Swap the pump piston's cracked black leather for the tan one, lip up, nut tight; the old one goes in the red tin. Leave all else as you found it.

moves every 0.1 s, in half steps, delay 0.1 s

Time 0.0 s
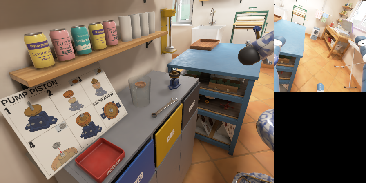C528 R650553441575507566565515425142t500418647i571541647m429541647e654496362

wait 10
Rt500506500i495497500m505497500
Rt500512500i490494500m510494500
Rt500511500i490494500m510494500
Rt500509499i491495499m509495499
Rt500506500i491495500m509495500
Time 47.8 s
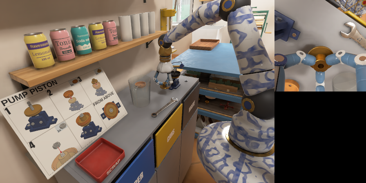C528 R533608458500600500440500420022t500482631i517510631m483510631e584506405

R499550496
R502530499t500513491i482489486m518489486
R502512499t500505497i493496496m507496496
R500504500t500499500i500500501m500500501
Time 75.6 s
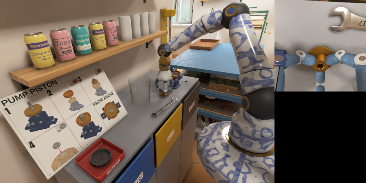C528 R532615457500600500410500456022t500482631i517509631m483510631e593514418

R524424530e524486486
R532416541t500512492i483490487m516489487e523488487
R536416548t500514490i480489484m519487484
R539422553t500516488i478488481m521486481
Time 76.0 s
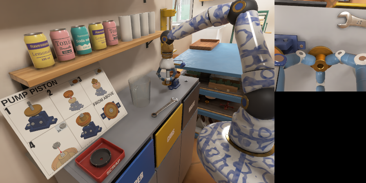C528 R537599464500600500410500456022t500482631i517509631m484510631e597511415

R541434555t500517488i477487480m522486480
R534450547
R526466536
R514484517
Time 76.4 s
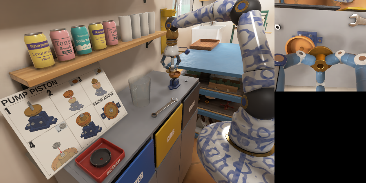C528 R545587474500600500410500456022t500482631i517509631m483510631e600511415

R505494506
hold
hold
hold
hold
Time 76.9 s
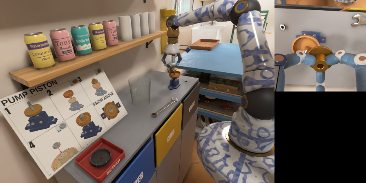C528 R546586476500600500410500456022t500482631i517509631m483510631e600512416

R499498498
R499500498
Rm521485480
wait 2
R510500513
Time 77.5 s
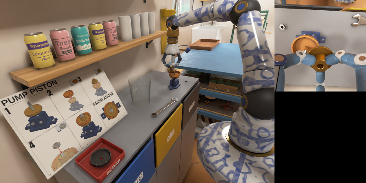C528 R546586476500600500410500456022t500482631i517509631m483510631e600512416

R521504527
R526508536
R524510534
R517512522
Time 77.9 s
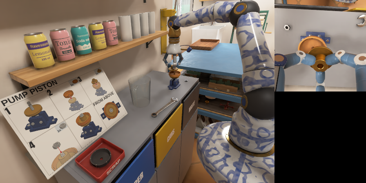C528 R549587480500600500410500456022t500482631i517509631m483510631e601514418

R509514511
R502512503
R500510500
R500506500
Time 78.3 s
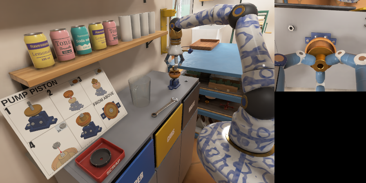C528 R552590484500600500410500456022t500482631i517509631m483510631e601516420

hold
hold
hold
R500516500
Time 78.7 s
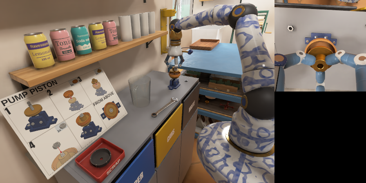C528 R552591484500600500410500456022t500482631i517509631m483510631e601516420

R500534500
R500536500
R500526500t500513491i482490486m517488486e507508509
R500512500t500505497i493496496m506495496
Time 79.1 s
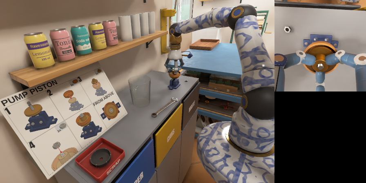C528 R552597484500600500410500456022t500482631i517509631m483510631e602517421

Rt500499500i500500501m500500501
Rt500498500i501501500m499501500
Rt500498500i502501500m498501500
Rt500498500i502501500m498501500
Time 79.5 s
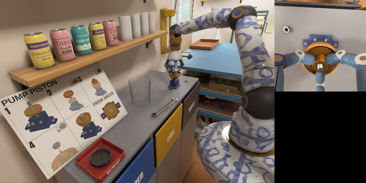C528 R552598484500600500410500456025t500480631i518510632m482511632e602518422

Rt500497500i503501500m497502500
Ri502501500m498501500
Rt500498500
R500496500t500498501i501501501m499500501
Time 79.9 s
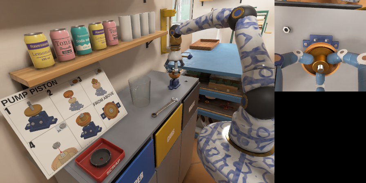C528 R552598484500600500410500456030t500477631i520511631m480512631e602518422

R500482500i501501501
R503464500
R512454506
R524460514t500501500
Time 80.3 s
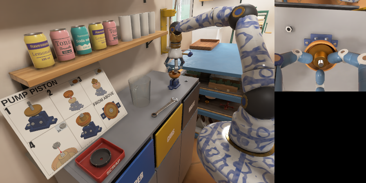C528 R552593484500600500410500456033t500475632i521512632m479512632e602517421

R548492528500502500500t500503499i496498498m504498498
R567526539500504500500t500501500i499500500m501500500
R572552543500504500500t500503499i495498498m505498498
R565564540500504500500t500500501i501501501m499500501
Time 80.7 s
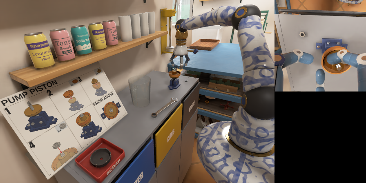C528 R563593490500600500409500458029t500477632i519511632m481511632e606518422

R553572532
R543572525502502499500e521534524
R529562518502502499500i501500501m499501501e518530519
R520546512
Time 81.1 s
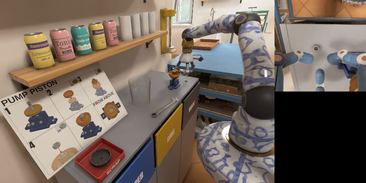C528 R573608496500600500408500460029t500477633i520512632m480511632e611524427

R509524505
hold
hold
hold
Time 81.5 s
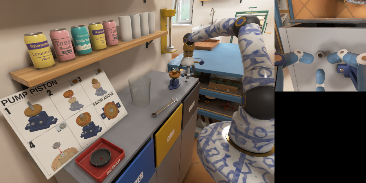C528 R575613497500600500408500460030t500477633i520511633m480512633e612527428

R498512501t500502500i498499500m502499500
R498524501t500503499i496498498m504498498
R498532501t500501500i498499500m502499500
R497530500
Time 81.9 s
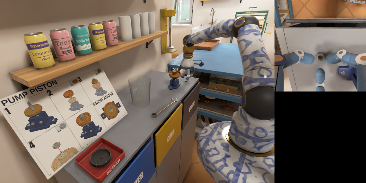C528 R575616498500600500408500460025t500479632i518510632m482510632e612528429

R497524500
R500516500
R500508500
R500502500
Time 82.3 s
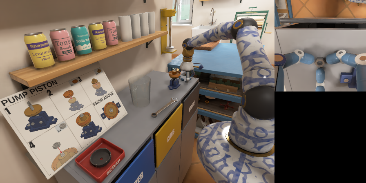C528 R575621498500600500408500460026t500479633i518510633m482510633e612530431

hold
Rt500502500i497499500m503498500
Rt500504500i496498500m504497500
Rt500504500i496498500m504497500
Rt500504500i496497500m505497500
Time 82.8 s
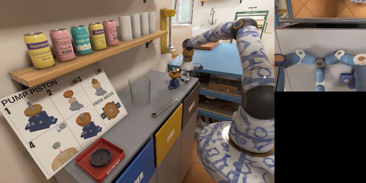C528 R575621498500600500408500460020t500481633i515509633m485509633e612530431

Rt500504500i496498500
Rt500502500i499500500m501500500
Rt500506495i490494492m510495492
Rt500513489i482489483m519489482
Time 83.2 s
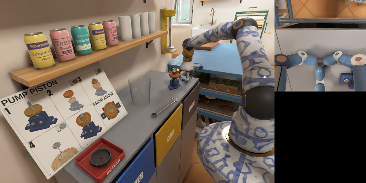C528 R575621498500600500408500460014t500484633i513508633m487507633e612530431

Rt500515488i479488480m521488480
Rt500513491i481489484m519489484
hold
hold
R500482500t500512491i482490484m518490484
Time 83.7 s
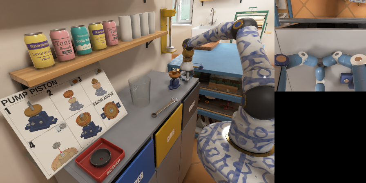C528 R575621498500600500408500460012t500486631i512507632m489506632e612530431

R499460498500498500500t500512492i482490485m517490485
R493432495500488500500t500511492i483490486m517490486
R488414492499476498500
R484410490499470498500i483491486m516491486
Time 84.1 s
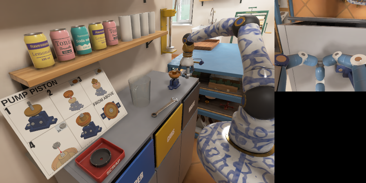C528 R574611497500600500411500455012t500486631i512507632m489506632e612527428

R483416488500466500500t500511493i484491487
R483434488500464500500e500486490
R480454488499462498500
R481470489497462500500
